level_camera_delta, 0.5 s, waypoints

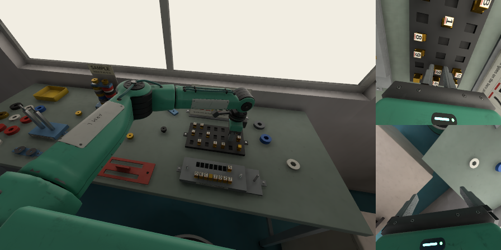R 600 342 196, 0 100 -1, -70 1 71, 110. L 199 536 446, 0 100 0, 18 0 98, 24. Base. Camera 572, 0 72 70, 100 0 0

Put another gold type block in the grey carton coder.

R500500500 L500481500500500500485 B500500500
